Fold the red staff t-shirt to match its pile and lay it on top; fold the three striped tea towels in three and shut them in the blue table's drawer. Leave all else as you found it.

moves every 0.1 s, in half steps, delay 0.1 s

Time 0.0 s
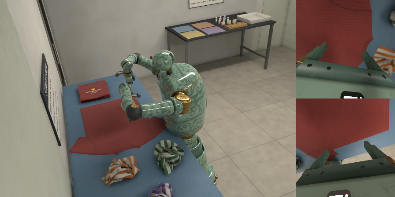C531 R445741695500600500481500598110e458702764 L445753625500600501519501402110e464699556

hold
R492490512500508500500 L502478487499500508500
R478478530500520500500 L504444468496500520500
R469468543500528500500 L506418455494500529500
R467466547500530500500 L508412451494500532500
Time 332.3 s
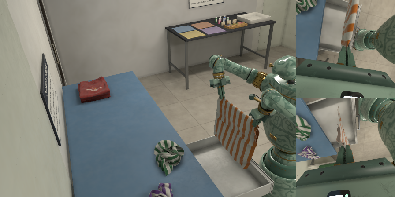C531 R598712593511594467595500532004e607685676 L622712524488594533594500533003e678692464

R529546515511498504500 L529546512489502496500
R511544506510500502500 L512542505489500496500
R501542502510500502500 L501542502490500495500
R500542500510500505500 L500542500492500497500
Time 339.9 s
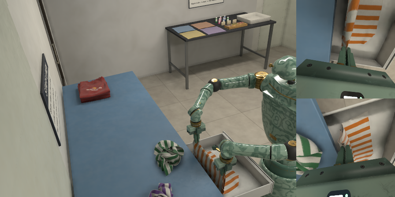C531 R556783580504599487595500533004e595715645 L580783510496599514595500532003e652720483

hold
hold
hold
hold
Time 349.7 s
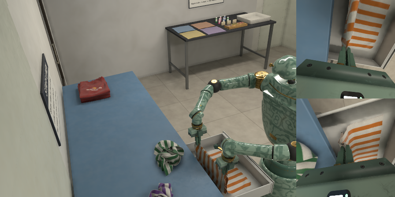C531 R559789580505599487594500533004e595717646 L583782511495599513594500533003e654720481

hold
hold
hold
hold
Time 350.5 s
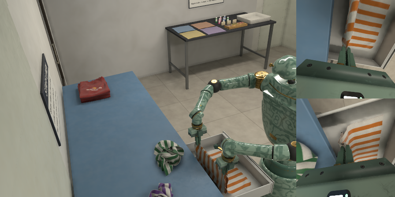C531 R559789580504599487594500533004e595717646 L583782511495599513594500533003e654720481

R546510516500500506500 L553512518497500503500
R544510517500500506500 L550512517497500503500
R543512516501500504500 L550512517497500503500
R543514516501500504500 L550516517497500503500
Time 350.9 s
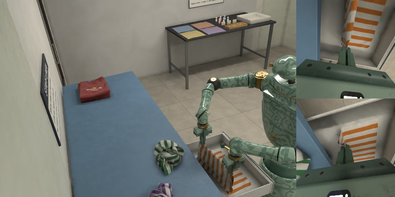C531 R568791583500599486594504533004e596718654 L593785514493599511595503532003e659721475

R543522516501500504500 L551526516497500503500
R542530514501500504500 L549534516498500504500
R540536515501500504500 L547540517497500505500
R539534514500500506500 L547542514
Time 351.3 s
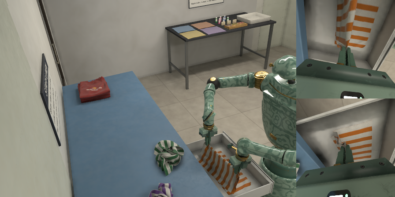C531 R576796586497599487594507533004e597719659 L603791518490599509594507532003e665724471

R540534515500500506500 L549542516497500503500
R540536515500500506500 L546542516497500503500
R539542514503500503500 L546550516
R536546514503500500500 L544556514499500498500
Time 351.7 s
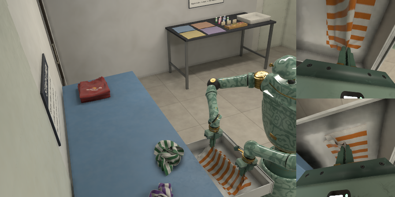C531 R585804589493599487594511532004e598723663 L613800521487599507594510532003e669729468

R536548514504500499500 L544560514497500497500
R535546512 L542558514497500497500
R528538510503500497500 L530544511499500496500
R517526507505500496500 L518532505499500496500
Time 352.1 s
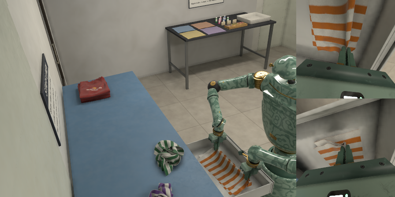C531 R593815592494599489594509533004e599730663 L622814524490599505594508532003e672737469

R510520505505500496500 L511526504499500496500
R508516503503500497500 L511522504499500496500
R507510502 L507512502499500496500
R504504502502500499500
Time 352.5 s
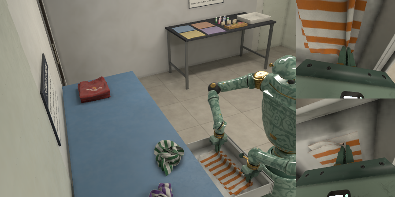C531 R594818592497600491594506533004e599731662 L624818525493600505595505532003e672739470

R501500502
hold
hold
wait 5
R503500503502500499500 L502500499502500499500
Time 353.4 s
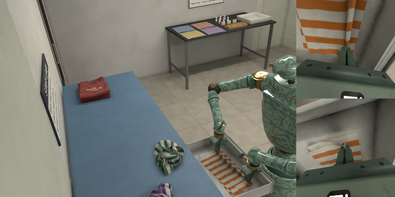C531 R594818593497600492594505533004e599732661 L624818525493600505595505532003e672739471

R507502505503500497500 L502502499502500496500
R510504505503500495500 L503504500500500494500
R510504505505500493500 L501504502501500492500
R510502505505500493500 L502504499501498492500
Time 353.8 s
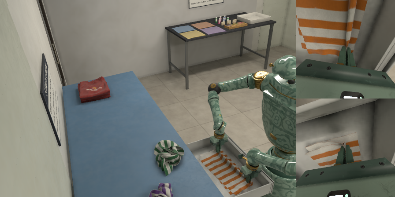C531 R596819593500600493594502533004e599732661 L624819525496600506595502532003e671739471

R510502505505500493500 L502504499501498492500
R508504503503500495500 L501504502
hold
R501500502502500499500
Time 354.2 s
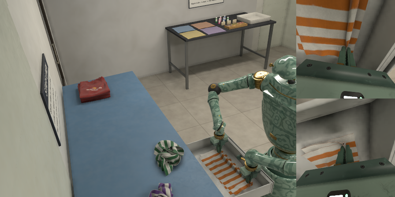C531 R598820594505600496594497533004e599732660 L624820525501600506594497533003e670740472

L502498499
hold
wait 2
R501502502 L502502499
L502504499
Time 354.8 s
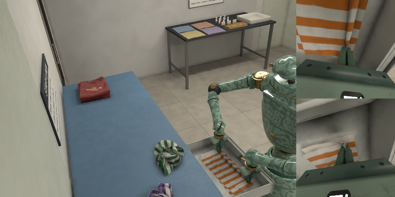C531 R598820594505600496594497533004e599732660 L624820525501600506594497533003e670740472

R501502502 L500504500
R501502502500500500510 L500504500500500500504
R503502500500500500504 L503504500
R504500502501500502507 L506502500500500500504
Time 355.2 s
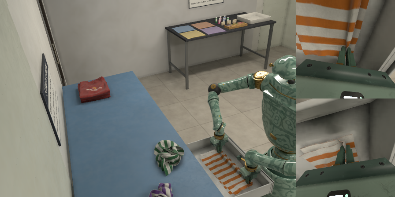C531 R598821594505600496594496533014e599733660 L624821525501600506594497533005e670740473

R507500502501500502497 L505500503
R508500503500500500513 L504500502500500500505
R508500503 L504500502
R507500502500500500507 L504500502500500500504
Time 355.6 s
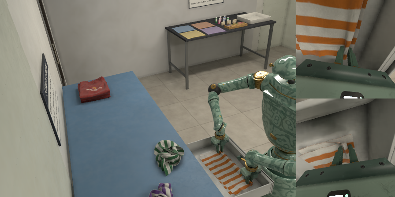C531 R599821595505600496594497533019e599733660 L625821525501600506594497533014e670741472

R507500502 L505500503
R507502502500500500506 L507500502500500500504
R507502502
R507500502500500500506 L504500502500500500505
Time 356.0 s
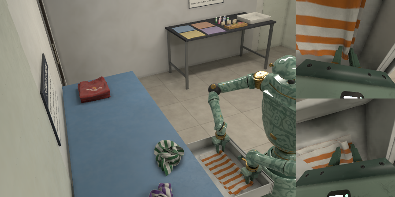C531 R600821595505600496594497533032e600733660 L626822525501600506594497533022e670741472

R508500503 L505500503
hold
R504500502
L502500499500500500497
